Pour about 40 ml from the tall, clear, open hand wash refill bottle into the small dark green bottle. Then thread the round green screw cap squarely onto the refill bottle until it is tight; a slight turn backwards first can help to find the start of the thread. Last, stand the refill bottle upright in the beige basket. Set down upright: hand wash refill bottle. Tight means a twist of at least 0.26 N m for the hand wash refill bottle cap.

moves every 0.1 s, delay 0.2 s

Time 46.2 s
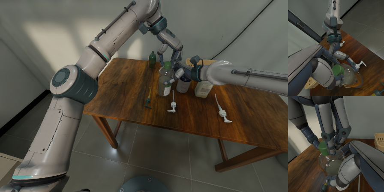C548 R527582355424564508511500599063t514508623i521588623m504586623r487583620l472583606e604530255 L527563355499600501403499525026t514477622i521437623m504436623r487443620l473442608e453550306

L499500502t500505500i500495500m500495500r500494500l500495500
Lt500509499i499486499m500487499r500481500l499483500
Rt505547482r500494500 L500500500500498500500t500503500i499485499m500488500r500484500l499487500
L500500499500493500500i500491499m500493500r500488499l500487499
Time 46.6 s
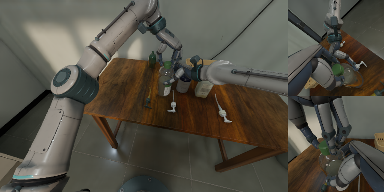C548 R527582356424564508511501599063t514508623i521588623m504586623r487583620l472583606e604530255 L526563355500600500403500525035t514482622i521432624m504431623r487438620l473437608e454551306

L500500500500486500500t500498500i500499500m500499500r500495499
L499499500500476500500t501498500e472500500
L500500500500467500500i500502500
L500500500500458500500e467488492
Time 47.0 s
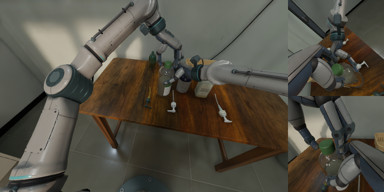C548 R527582355423564508511501599063t515509623i521589623m504586623r487583620l472583606e604530255 L526563356500600500400500509047t514483622i521421623m504422623r487422619l472421607e450550306

L500499500500452500500
L500499500500450500500e484472484
L500500500501449500500
L500501500501448500500e511465480
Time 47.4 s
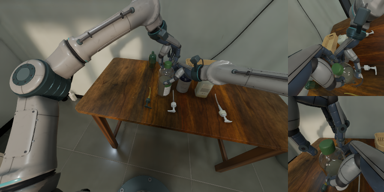C548 R527582355423564508511501599063t515509623i521589623m504586623r487583620l472583606e604530255 L526563356499600499416499446045t515482622i521422623m504422623r487422619l472421607e437545303

L500500500500448500500
L500499501500447501500e538467478
L499498501501449501500
L499499500501454501500e547483482
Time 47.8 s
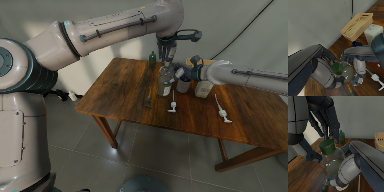C548 R527582355423564508511501599063t515509623i521589623m504586623r487583620l472583606e604530255 L526563356501600499477499403045t515482622i521422623m504422623r487422619l472421607e441530294

L499499500501462501500
L500499500500472501500
R500499500 L501499499500481501500
L501499499500491501500
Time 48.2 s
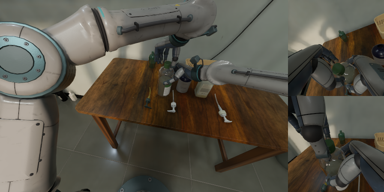C548 R527582355423564508511501599063t515509623i521589623m504586623r487583620l472583606e604530255 L526563356501600500540500408045t515482622i521422623m504422623r487422619l472421607e459522286

hold
hold
L500500499500500500500
L500500499
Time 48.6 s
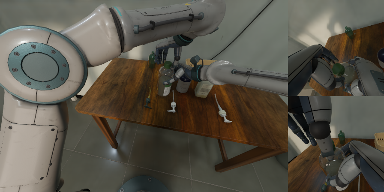C548 R527582355424564508511501599063t515509623i521589623m504586623r487583620l472583606e604530255 L526563356500600500551500414045t515482622i521422623m504422623r487422619l472421607e467522285

hold
Lt500495500i500505500m500505500r500504500l500505501
L500499500t500488500i500512500m500512500r500512500l500512501
L501498500t500494500i500507500m500506500r500506500l500505501
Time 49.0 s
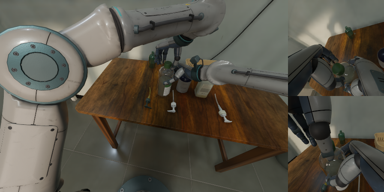C548 R527582355423564508511501599063t515509623i521589623m504586623r487583620l472583606e604530255 L526563356500600500551500414045t515482622i521423623m504422623r487422619l472421607e466522284

L502498500t501490497i500504499m500502499r500505500l500504500
L502498500t502476491i500510498m500503498
Lt505463482i499520495m500509497
Lt505463480i499524493m500510496
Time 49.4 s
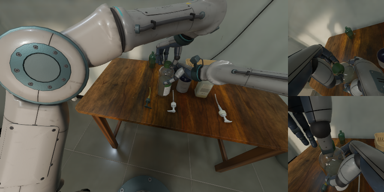C548 R527582356423564508511501599063t516509623i521589623m504586623r487583620l472583606e604530255 L527562356500600500551500414028t515474621i521430622m504430622r487431619l472429608e467523284

Lt505463481i499528492m501513496r500504500l500503500
L499498500500501500500i499529491m501514496l500504500
L500498500500506500500t505466483
Rt500546482i500476500m501482497 L500499500500512500500t505469485i499522494m501511496e484500505
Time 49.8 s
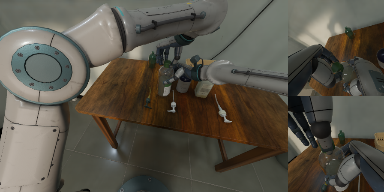C548 R527582356424564508511501599063t518509623i521590623m503586623r487582620l472583606e604530255 L527562356500600500551500414024t515470621i522430623m504431622r487434619l472432608e467523284

L499499500500513500500t504473488i499519495m501509497
L499499500500512499500t503477491i499517496m501508497
L501499499500512499500t502479492i499516496
Rt499546482r501494500 L501499499500512500500t501481493m501507498
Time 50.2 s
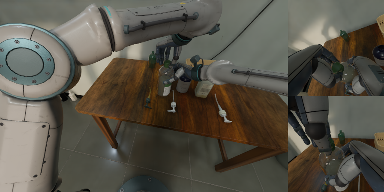C548 R527582356424564508511501599063t517509623i520589623m504586623r487582620l472583606e604530255 L527562356500600500536500407024t516470621i521430623m504432622r487436619l472434608e462522286

L500499500500512500500t501481493m501506498
L500499500500513500500i499515497e484505507
L500499500499523500500t502479492m500506498
Rr500495500 L500499500499535499500t502477491i499516496
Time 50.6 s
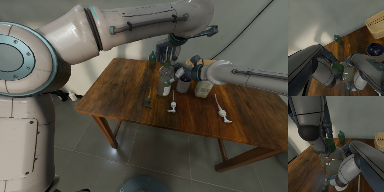C548 R527582356423564508511501599063t516509623i520589623m504586623r487583620l472583606e604530255 L527562356500600500519500402025t515472622i521431623m504432622r487436619l472434608e456522287

L500499499500541499500e462521518
L500499499500542499500t502478492
Rt500545482 L501499499500542499500
L501499499500542499500e484531517
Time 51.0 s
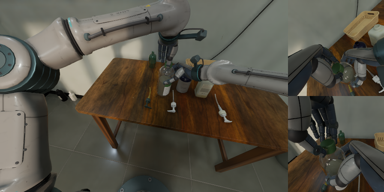C548 R527582356423564508511501599063t516509623i520589623m504586623r487583620l472583606e604530255 L527562356500600500468500405025t515472621i521431623m504432622r487436619l472434608e443529293

L500498499500542499500
L500498499500542500500
L501498499500541500500e512524514
L501498498500542499500
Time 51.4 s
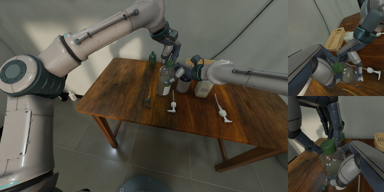C548 R527582355423564508511501599063t515509623i521589623m504587623r487584620l472583606e604530255 L527562356500600500418500442025t515472622i521431623m504432622r487436619l472434608e436541301

L501498499500539499500
L501498498500536500500
L501497498500528500500
L501497498500520500500
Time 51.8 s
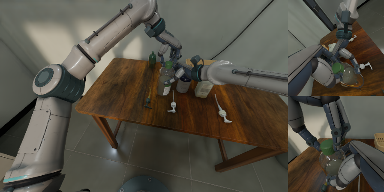C548 R527582355423564508511501599063t514509623i521589623m504587623r487584620l472583606e604530255 L527563356500600500400500499025t515472622i521431623m504432622r487436619l472434608e444550306

L501497498500511500500
hold
hold
hold
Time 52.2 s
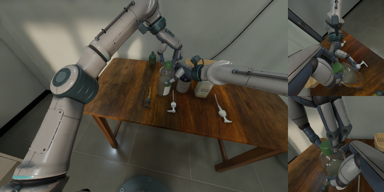C548 R527582355423564508511501599063t514509623i521589623m504587623r487584620l472583606e604530255 L527563356501600500403501524025t515472622i521431623m504432622r487436619l472434608e454550306

L500500500
hold
hold
hold
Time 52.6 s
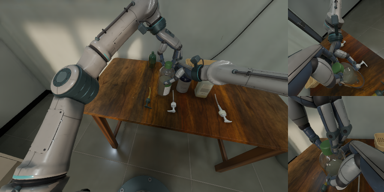C548 R527582355423564508511501599063t514510623i521589623m504587623r487584620l472583606e604530255 L526563356500600500403500524025t515472621i521431623m504432622r487436619l472434608e454550306

hold
L501497498t500489497i500508499m500504499
L501496497t501500500i500499500m501500500
L501496498500500501500t500502500i500498500m500498500r500498500l500498500
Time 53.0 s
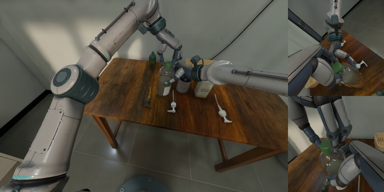C548 R527582355423564508511501599063t514509623i521589623m504587623r487584620l472583606e604530255 L527563356500600500403500524025t515472622i521431623m504432622r487436619l472434608e454550306

Rt503545483i500478500r501495500 Lt500503500i500496500m500496500r500495500l500495500
Lt500509500i500491500m500491500r500489500l501489499
L500500500500499500500t500509499i500494500m500493500r500489500
L500501500500494500500t500506500
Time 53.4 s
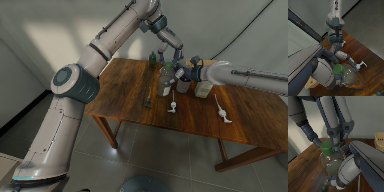C548 R527583355423564508511501599063t513510623i521589623m504587624r488585620l472583606e604530255 L527562355499600500403499524033t515476622i521428623m504429623r487432619l472431608e455549306

L499501500500487500500t500502500l500498500
Rt505545483m499481497r500495500 L499500500500478500500
L500499500500469500500t500499500e468495497
L500500500500460500500l499498500
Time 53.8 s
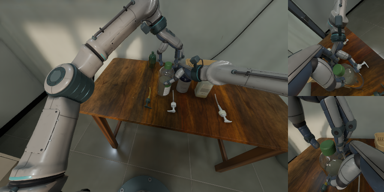C548 R527582355423564508511501599063t513510623i521589623m504587624r488585620l472583606e604530255 L527562356499600500401499510045t515483622i521423623m504423623r487422619l473423607e451549306

L500500500500455500500
L500500500501451500500e482473484
L500500500501450500500
L500501500500450500500e508466479
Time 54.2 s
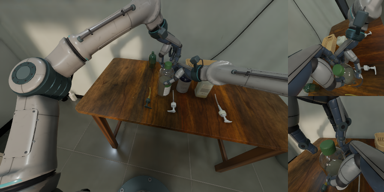C548 R527583355423564508511501599063t514510623i521589623m503587624r487584620l472583606e604530255 L527562356499600499413499450044t515482622i521423623m504423623r487422619l472421607e438543302

L499500501500450500500
L499500501501451501500e533469478
L499499501501451501500
L500499500501456501500e544483482
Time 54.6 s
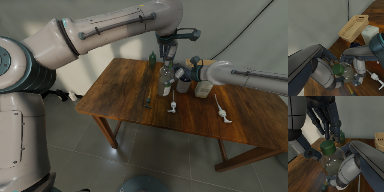C548 R527583355423564508511501599063t514510623i521589623m503587624r487584620l472583606e604530255 L527562356500600499470499404044t515482622i521423623m504423623r487422619l472420607e441529294

L500499500500465501500
Rt506545482 L500500500500474501500
L500499499500483501500
L500499499500491501500
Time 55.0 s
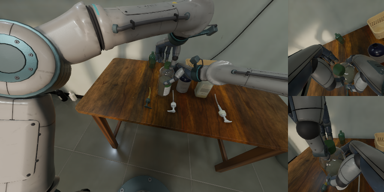C548 R527582355423564508511501599063t514510623i521589623m503587624r487584620l472583606e604530255 L526562356501600499530499405044t515482622i521423623m504423623r487422619l472420607e458521286

hold
L500500499500500500500
hold
hold
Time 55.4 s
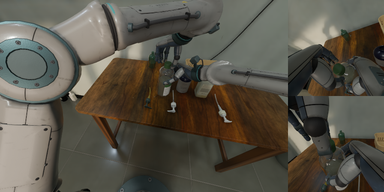C548 R527582355423564508511501599063t516510623i521589623m503587624r487584620l472583606e604530255 L526562356500600500541500409044t515482622i521423623m504423623r487422619l472420607e464521284

hold
Rt503545482i500477500
L500500500t500488500i500512500m500511500r500512500l500512501
L501501501
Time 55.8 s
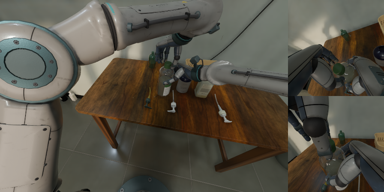C548 R527582355423564508511501599063t516510623i521589623m503587624r487584620l472583606e604530255 L527562356500600500541500409044t515482622i521423623m504423623r487422619l472420607e464521284

L501501501t500495499i500503499m500501500r500506500l500506500
L501501501t502482494i500509498m501503499r500503500l500503500
Lt504467485i499518495m501507497
Lt506460479i499524493m501512496
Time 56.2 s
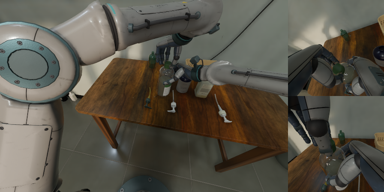C548 R527583356423564508511501599063t516510623i520589623m503587624r487584620l472583606e604530255 L527562356500600499541499409029t515475622i521430623m504430623r487433619l472431608e464521284

Rt501545483m501481498 Li499525492m500511496
Li499527491m500513495r500502500l500502500
L500499501500503500500t506465482i499526492m500512496
L500499501500509500500t506468484i500524493m501511496
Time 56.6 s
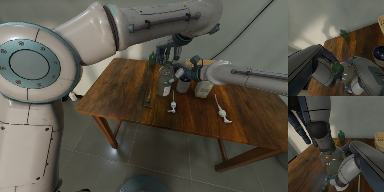C548 R527582356423564507511501599063t516510623i520590622m503587624r487584620l472583606e604530255 L527562356500600500541499409024t514470620i521431623m504431622r487435619l472433608e465521284

L499500500500517500500t505471487i501520495m501509497e479502507
L499500500500525500500t504473489m501508498
L499500500500531499500t503476491i499518496m501507498
L500500500500536499500t502478491i499517496e461513516
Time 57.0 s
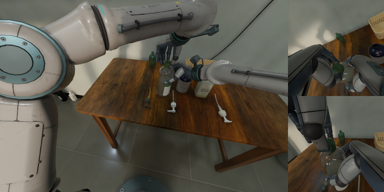C548 R527582356423564507511502599063t516510623i520590622m503587624r487584620l472583606e604530255 L527562357500600499523499403024t516471621i522431623m504432622r487436619l472434608e460521285

L501500500500538499500t502479492i499515496m500505498
Rt500545483m501480497 L500500500500537499500t502481493i499514497
L500500500500533499500i499513497e477523516
L500499500500529499500t502479493i499514497
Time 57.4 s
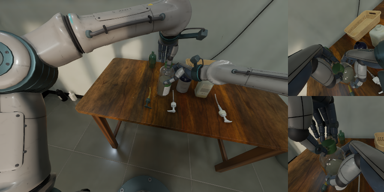C548 R527582356423564508511501599063t516510623i520590622m503587624r487584620l472583606e604530255 L527562356500600499471499404024t516472621i521431623m504433622r487436619l472434608e445526291

L500499500500523499500t501478492i499515496
L501499500500519499500t501477491i499516496m501505498
L501499500500512499500
Lt501475490i500517496m501506498
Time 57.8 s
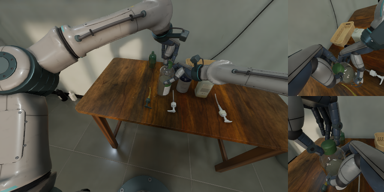C548 R527582356423564508511501599063t514510623i520590622m504587624r487584620l472583606e604530255 L527562356500600499436499423025t516472621i521431623m503433622r487436619l472434608e438534297

L500499500500502500500t500474490
hold
hold
Lt502464482i499524492m501510496
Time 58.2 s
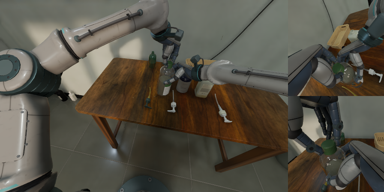C548 R527582356423564508511501599063t515510623i520590622m504587624r487584620l472583606e604530255 L527562356500600499431499428024t517471621i521431623m504433622r487436619l472434608e437536298

Lt502462479i499526491m501511496
Lt503460479i499528491m501513496r500502500l500502500
hold
L501499500501503500500t502460478
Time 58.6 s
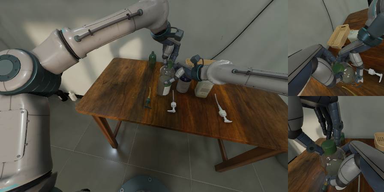C548 R527582356423564508511501599063t515510623i520590622m504587624r487584620l472583606e604530255 L527562356500600499431499428023t517471621i521431623m504433622r487436619l472434608e437537298

L500499500501508500500
L500499500500513499500e498512507
L500499500500516499500
L500500500500516499500
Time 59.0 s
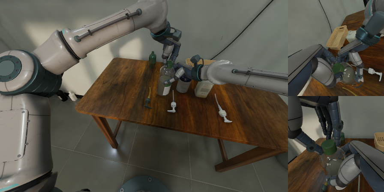C548 R527582356423564508511501599063t515510623i520590622m504587624r487584620l472583606e604530255 L527562356500600500425500434023t517471621i520431623m504433623r487438619l472436608e437537299

L501499499500517499500
L501499500500515500500t499461479i501530490m501513495
L501499500500510500500
Ri502476501 L501499499500507499500
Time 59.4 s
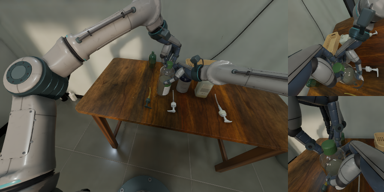C548 R527582356423564508512501599063t515510623i520589622m504587624r487584620l472583606e604530255 L527562356500600500412500453023t520470621i520431623m504434623r487438619l472436608e437542302

L501499499500507499500t497461479i488519494m501514494
R500499499500500500500 L500500500500499500500
Lt498463479i489521492m502516493
hold
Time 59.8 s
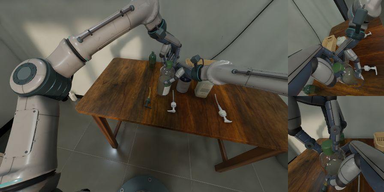C548 R528582356423563508512502599064t515510623i521591622m504587624r487584620l472583606e604530255 L527562356500600499408500460020t518468621i528435623m502432623r487438619l472436608e438544303

L499500502t503464480i496524491m503520491
hold
L500500500i496522492m503520492
hold
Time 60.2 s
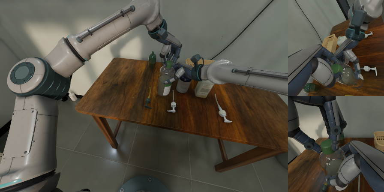C548 R528582356423563508512503599064t515510623i521591622m504587624r487584620l472583606e604530255 L527562356500600499410500457020t514469621i524436622m502430623r487438619l472436608e438543302

hold
hold
hold
L499500503t505469486i500517495m502516494
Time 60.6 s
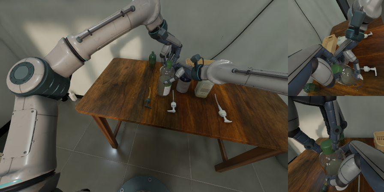C548 R528582356423563508512503599064t515510623i521591622m504587624r487584620l472583606e604530255 L527562355500600499409500458021t512470621i520436622m502431623r487438619l472436608e438543302

L498500504501499501500t501487496i500507498m501506498
Lt500501500i499499500m500499500r500499500l500499500
Lt499502499i499496500m500497500r500497500l500497500
Lt500503499i499494500m500494500r500494500l500494500
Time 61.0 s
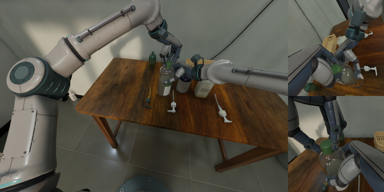C548 R528582356423563507512503599064t515510623i522591622m504587624r487584620l472583606e604530255 L527562356500600500410500457023t513471622i522436622m502431623r487438619l472436608e438543302

R500499499 L499500502501499500500t500512499i499486500m501489500r500490500l499485499
L500500501501494500500t500511500i499485500m501495500r500489500l500487499
L500500500500487500500t501508500i500493500m502498499r500490500
L500500499500479500500t501501501i501501501m501501500
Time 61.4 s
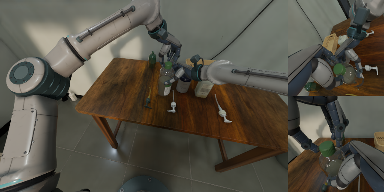C548 R527582356423563508512502599064t511509623i523589623m504587624r488585620l472583606e604530255 L527562357500600500411500455042t513481621i520424623m502422623r487430619l472425608e438543302

Rt507546483i499478500m499481497r500495500 L500499499500473500500t501498500i501503500e499482489
L500500500500476500500t501497500i500502500
L500500500500482500500
Rt508546483i499477500 L500500500500490500500
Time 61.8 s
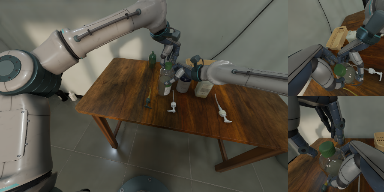C548 R527582356423563508512501599064t510509623i523589623m504587624r488585620l472583606e604530255 L527562357500600500429500429046t514484622i521422623m504422623r487422619l472420607e437537299

hold
hold
Rt508546483i499477500
hold
